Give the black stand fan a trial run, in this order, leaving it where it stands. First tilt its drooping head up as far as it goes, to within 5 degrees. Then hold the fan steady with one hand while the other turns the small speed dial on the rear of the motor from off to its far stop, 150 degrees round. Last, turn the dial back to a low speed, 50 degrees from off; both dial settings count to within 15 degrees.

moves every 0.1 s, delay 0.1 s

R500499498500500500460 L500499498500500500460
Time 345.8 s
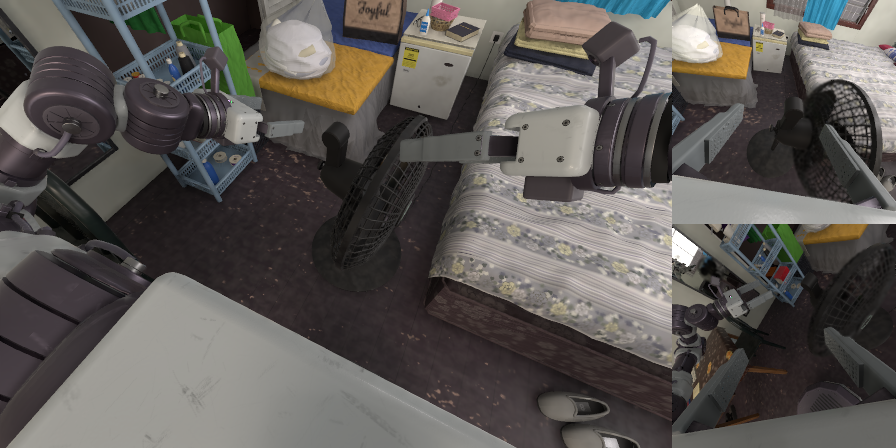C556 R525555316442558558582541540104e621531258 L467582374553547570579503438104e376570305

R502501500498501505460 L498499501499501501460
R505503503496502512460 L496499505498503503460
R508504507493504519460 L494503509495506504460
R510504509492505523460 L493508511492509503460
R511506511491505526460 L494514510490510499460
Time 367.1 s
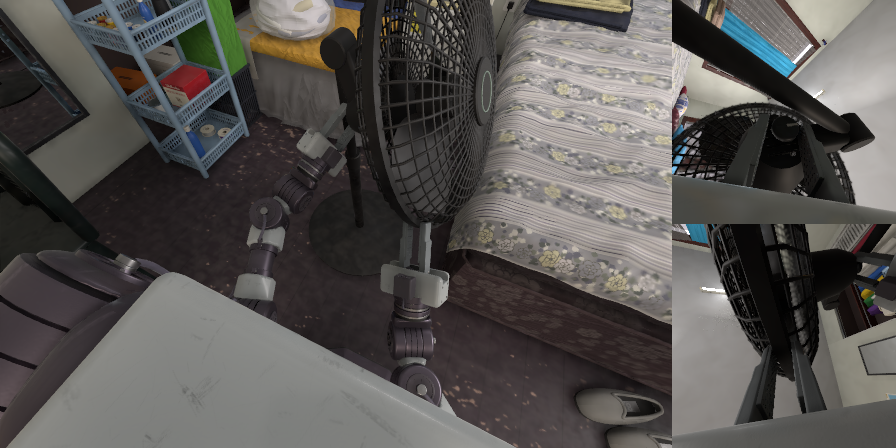C556 R530594322501432573424546545020e553635209 L506591392565458564447415499038e450632285

L502503499478514513500
L501502499480512512500
L500501498483510510500
L500501498490506506500
L500499499496503502500
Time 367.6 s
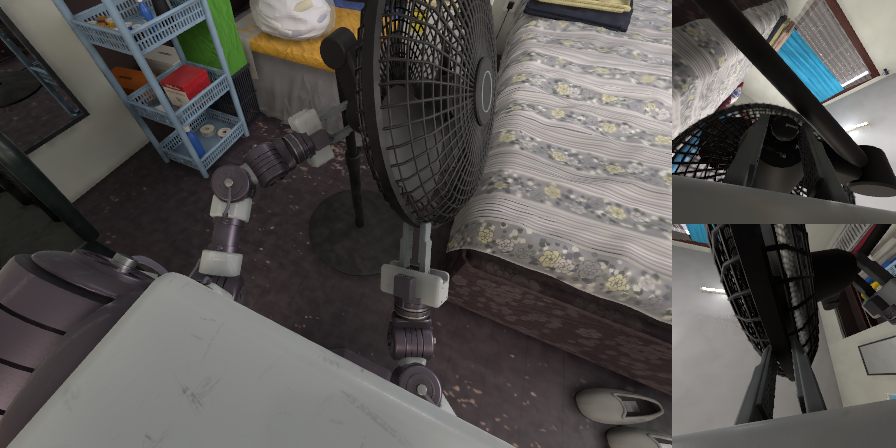C556 R530594322501432573424546545020e554635209 L507592391581491558466413534038e435627297

hold
hold
hold
hold
hold
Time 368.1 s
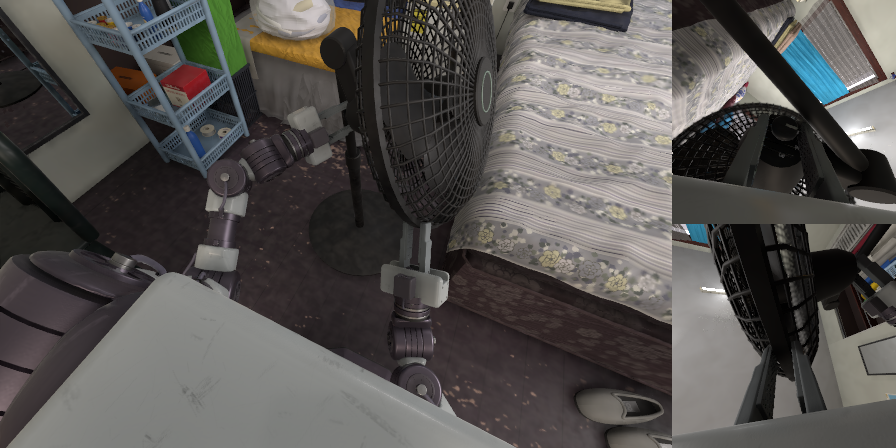C556 R530594322501432573424546545020e553635209 L507593391582492557466413536038e435627298

L500498499501500500462
hold
L500499499500500500500
hold
hold
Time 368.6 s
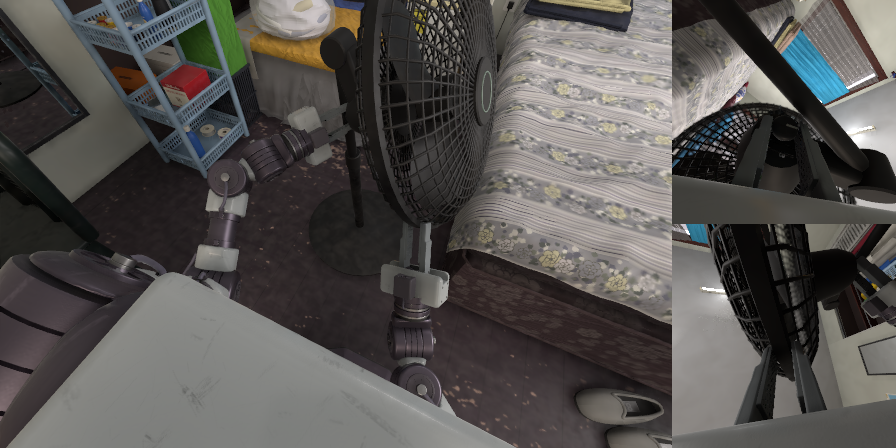C556 R530594322501432573424546545020e553635209 L507593391582492557467413535029e435626298

hold
L500498499502499499500
L500497500507495496500e517508487
L499496500514492492500
L499495500519489489500
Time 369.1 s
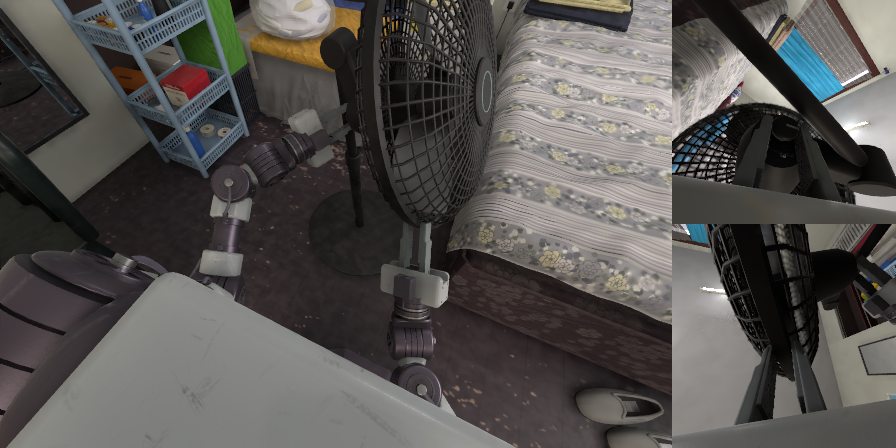C556 R530594322501432573424546545020e553635208 L507592391578482560460412525029e440629292

L498494500521487487500
L498494500522486487500
L498494499522486487500
L498494499522486487500
L498495498521486487500
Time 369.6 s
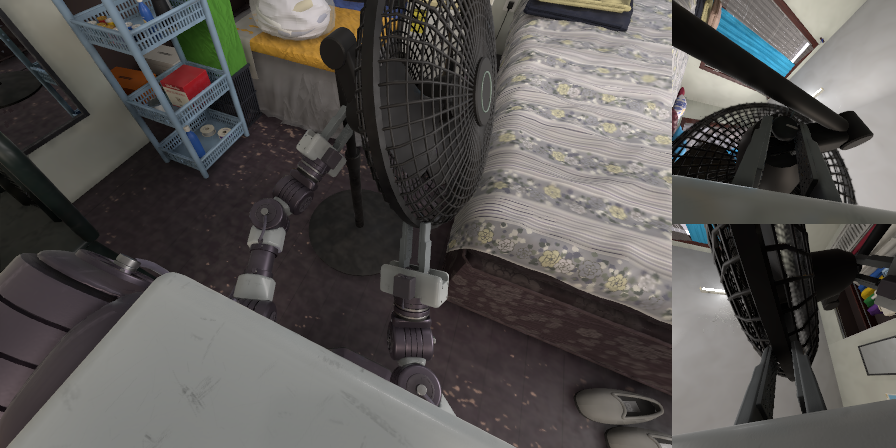C556 R530594322501432573424546545020e553635208 L506590391554441561441423478029e455632284

L498495498521486487500
L498495498522487487500
L498495497522487487500
L498496497521488488500
L499496497518489489500
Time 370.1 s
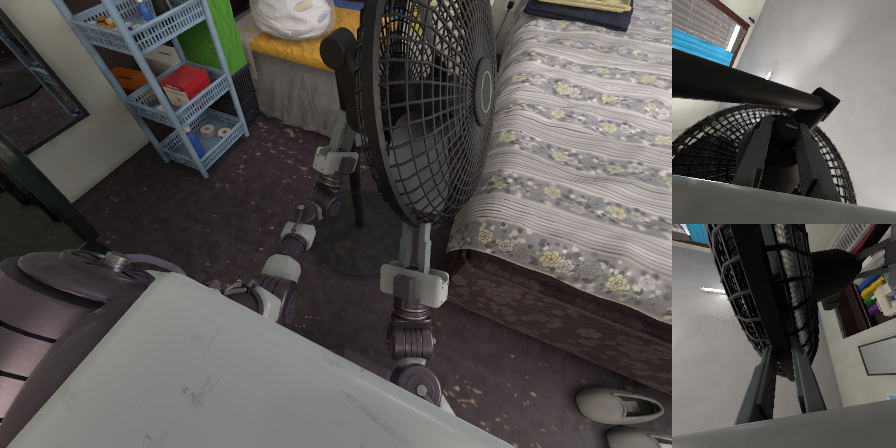C556 R530594322501432573424546545020e553635208 L504589390523412541437455437029e463626298

L499497498514492492500
L500498499507496496500
L500498499
hold
hold
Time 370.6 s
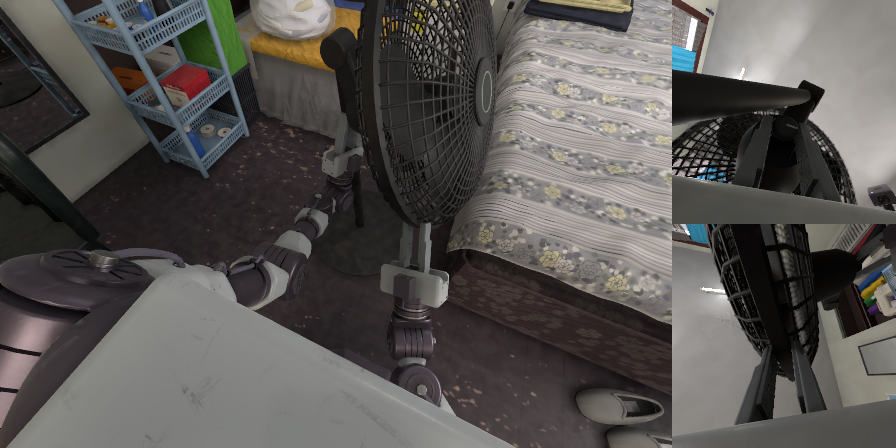C556 R530594322502432573424546545020e553635208 L504589390514406531439467428029e466621307

hold
L501498500495504503500
L502499501487508507500
L503499502480513511500
L504500502477515513500
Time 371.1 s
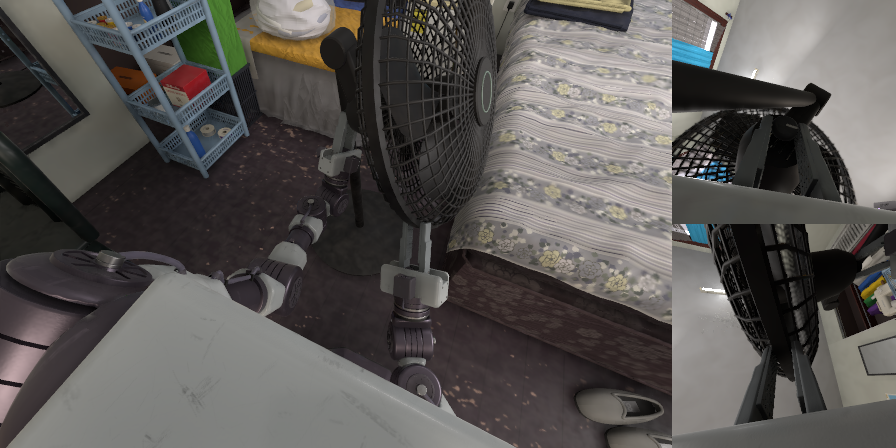C556 R530594322502432573424546545020e553635208 L504589390526414544436451441029e463627296

L504501501476515514500e490515465
L503501501476515513500e489510475
L503501500476515513500
L503501500476516513500
L503501499477516513500
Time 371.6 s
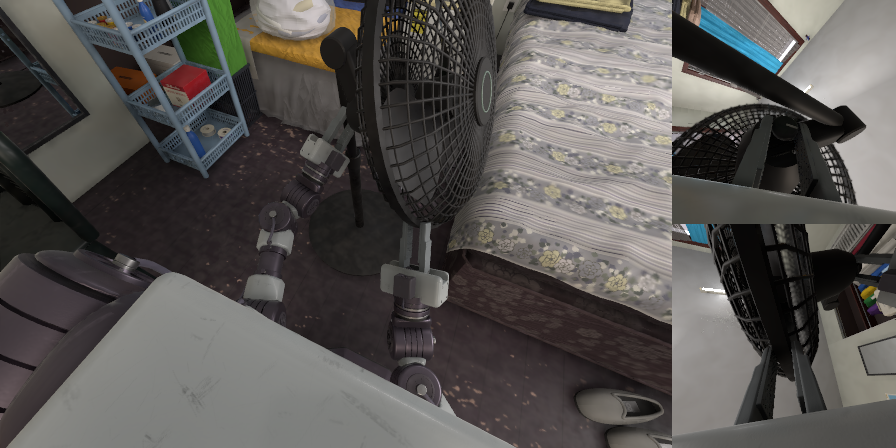C556 R530594322501432573424547545020e553635209 L506591391559450564444418488029e455633284

L503501499477515513500
L504501498477516513500
L504501498477516513500e464483539
L504501497477516513500
L503501497477515513500
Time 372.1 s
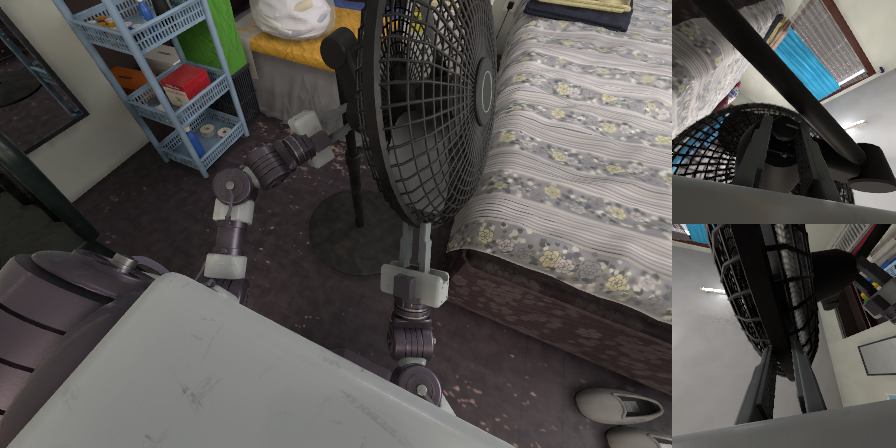C556 R530594322501432573424547545020e554635208 L507593391582495556468414539029e436626299

L503501497480514512500
L502501497484512511500
L502499498491507507500
hold
L501498499
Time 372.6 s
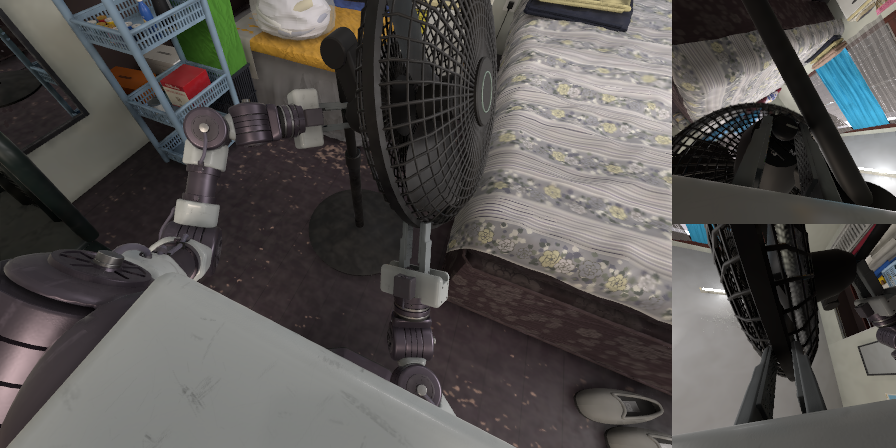C556 R530594322501432573424547545020e554635208 L507594390589520541488424563029e426613315

hold
hold
hold
hold
R500499499500500500500
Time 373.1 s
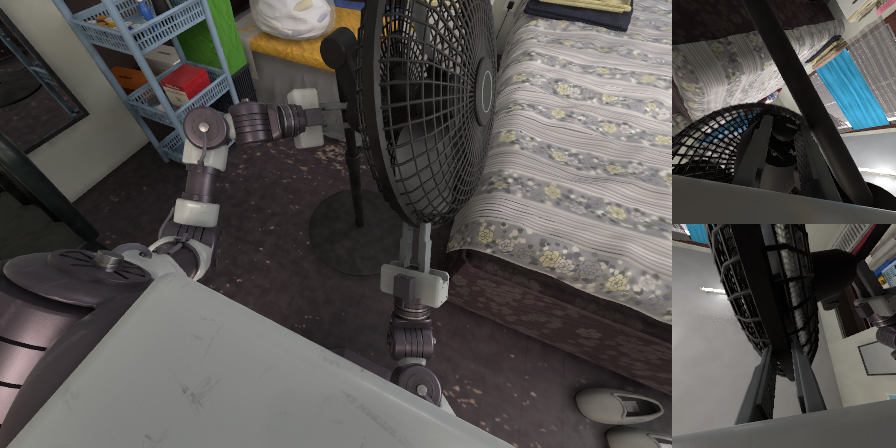C556 R530594322501432573424546545020e554635208 L507594390589520541487424563029e426613315

hold
hold
hold
R500499499500500500524 L501498499501501500510
L501498499501501500507
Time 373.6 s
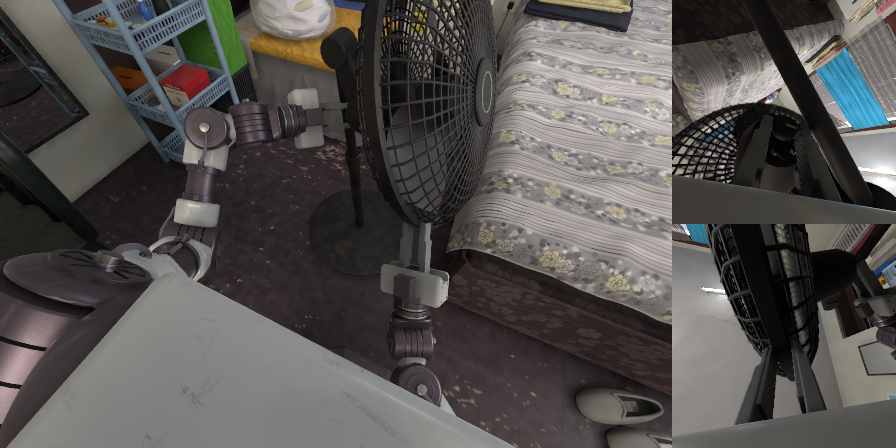C556 R530594322502432573424546545022e554635208 L507594390589519541487423563030e427613315

hold
hold
L500499500
hold
R501499499
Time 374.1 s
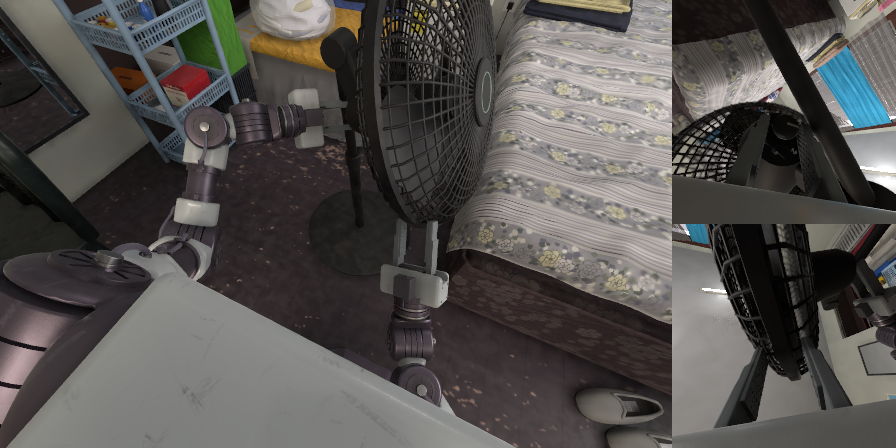C556 R530594322501432573424547545044e554635209 L508594390589519541488423563036e427613315

R500503494501500499500 L493497497
R499509486501500498500 L484495493e483497495
R499517478 L474494489e469494491
R500522473 L468494486e465494488
R500522474 L470494486
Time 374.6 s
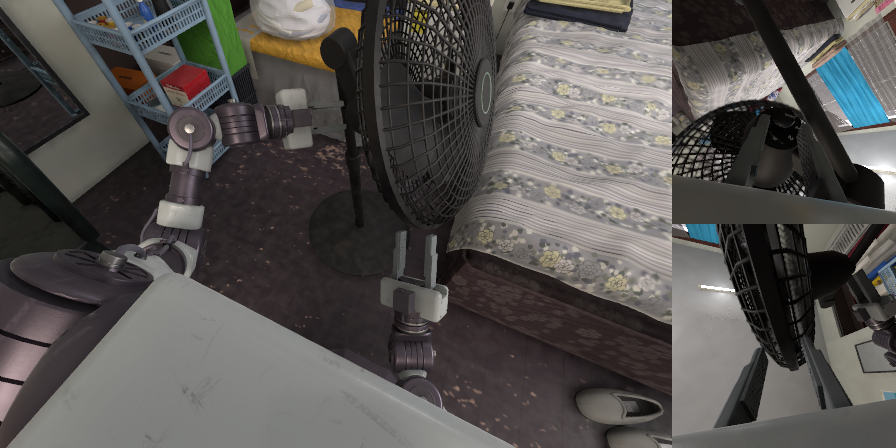C556 R530600314500432573424548545044e555634202 L498592387589519541488423563036e416612312

R501519478 L474494488
R501513486 L483496492
hold
R500500498
hold
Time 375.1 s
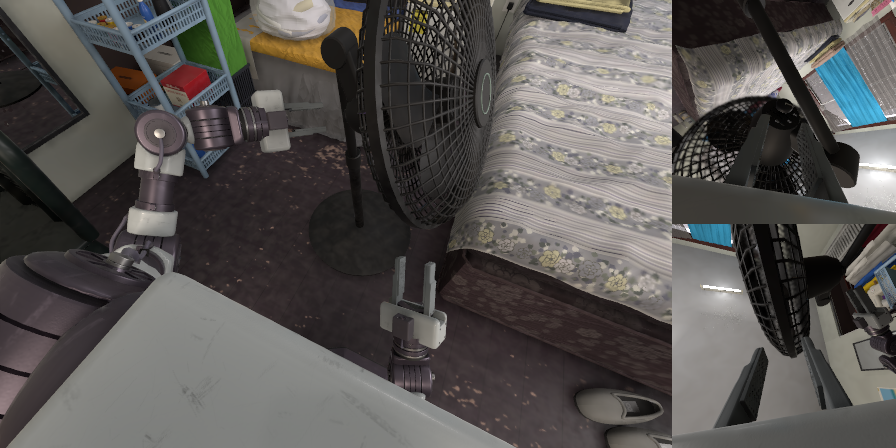C556 R530606308500431573425548545044e554633197 L491591384589519541488423563036e410611309

R500499499 L500499499
hold
hold
hold
hold
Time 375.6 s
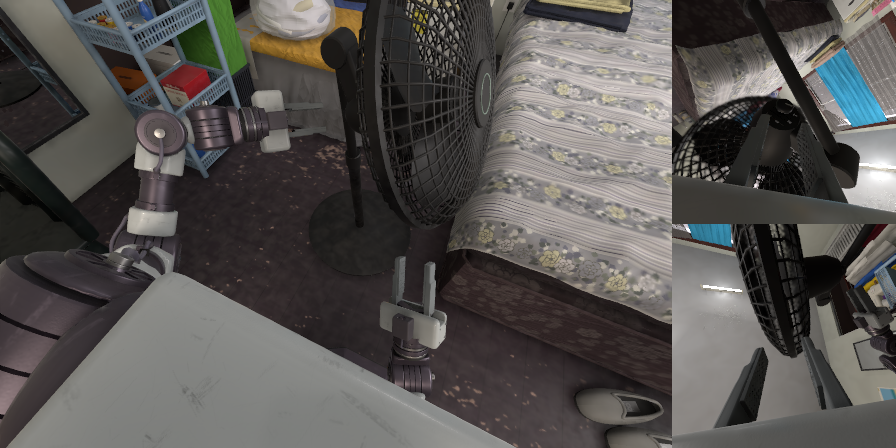C556 R530606308500431573424548545044e554633197 L491591384589519541488423563036e410611309

hold
hold
hold
hold
hold
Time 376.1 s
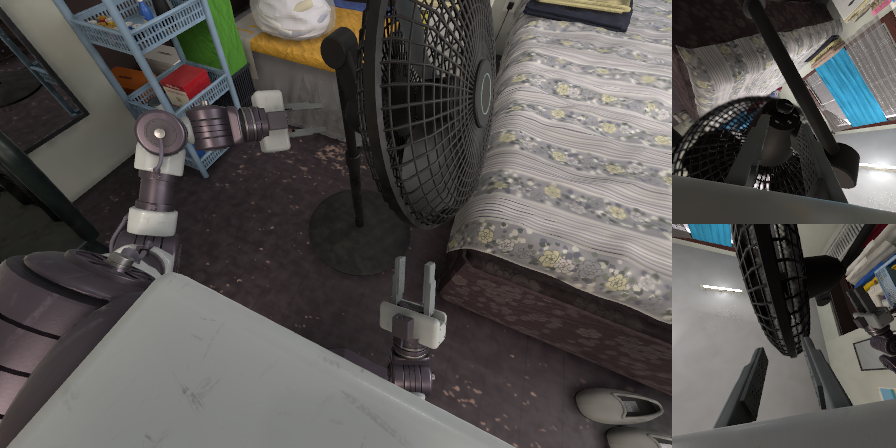C556 R530606308500431573424548545044e554633197 L491591384589519541488423563036e410611309

hold
hold
hold
hold
hold
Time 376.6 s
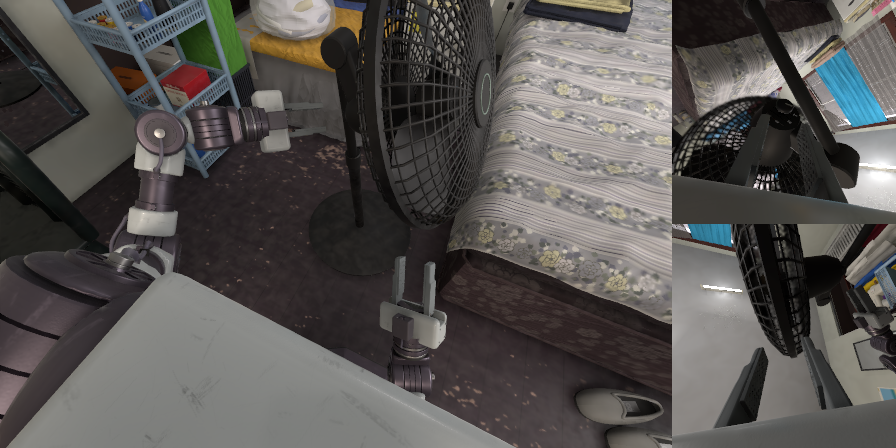C556 R530606308500431573424548545044e554633197 L491591384589519541488423563036e410611309

hold
hold
hold
hold
hold
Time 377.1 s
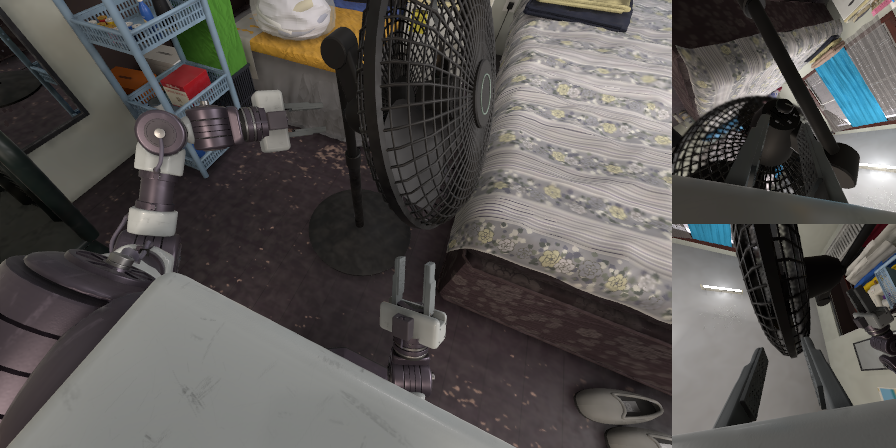C556 R530606308500431573424548545044e554633197 L491591384589519541488423563036e410611309

hold
hold
hold
hold
hold
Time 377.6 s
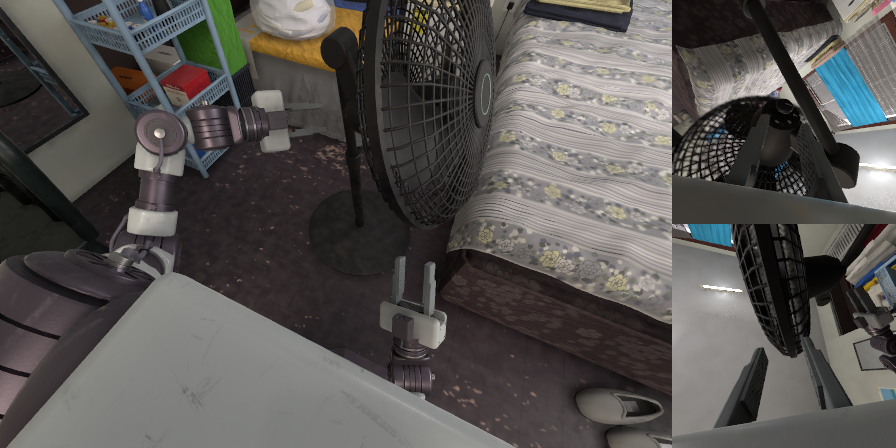C556 R530606308500431573424548545044e554633197 L491591384589519541488423563036e410611309

hold
hold
hold
hold
hold
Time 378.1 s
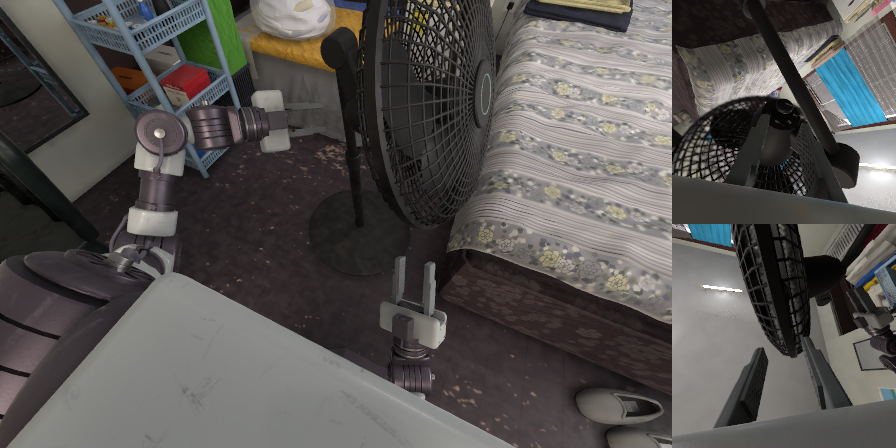C556 R530606308500431573424548545044e554633197 L491591384589519541488423563036e410611309

hold
hold
hold
hold
hold
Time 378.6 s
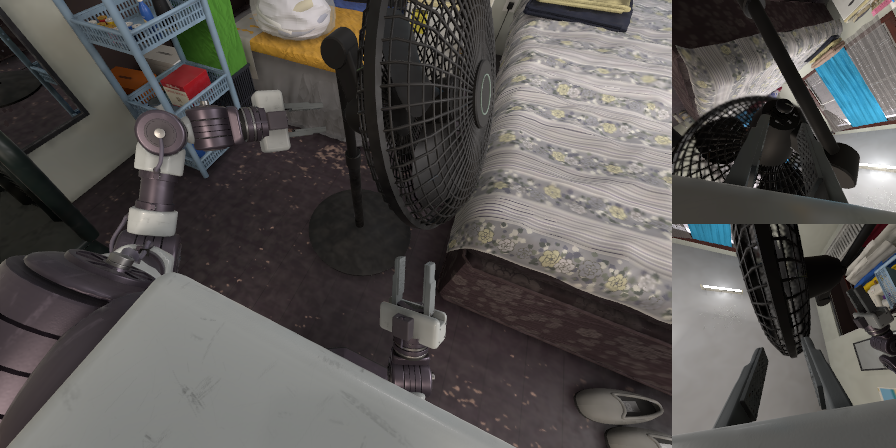C556 R530606308500431573424548545044e554633197 L491591384589519541488423563036e410611309

hold
hold
hold
hold
hold
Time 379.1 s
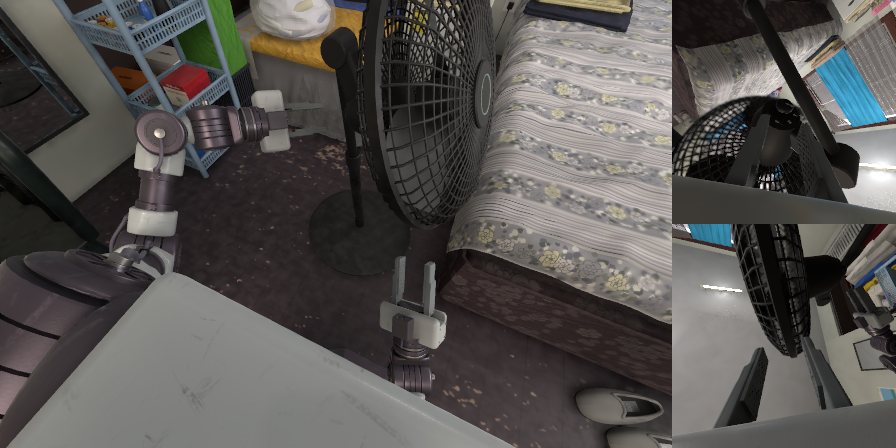C556 R530606308500431573424548545044e554633197 L491591384589519541488423563036e410611309

done
